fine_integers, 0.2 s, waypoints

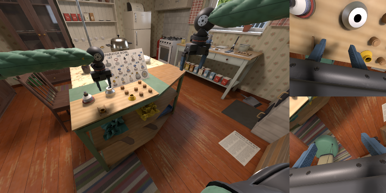R 602 -399 1054, 0 0 -100, 0 -100 0, 110. L 739 116 905, 0 0 -100, 36 -93 0, 57. Camera 140 -20 1261, 77 -18 -62, -23 -97 0
60174,-39860,105386,-31409,-7,36,11000,73930,11648,90492,-30894,-5685,18,5703

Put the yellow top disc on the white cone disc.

60210,-39893,105353,-31397,77,39,11000,73327,6319,90208,-30490,-7770,-67,5553
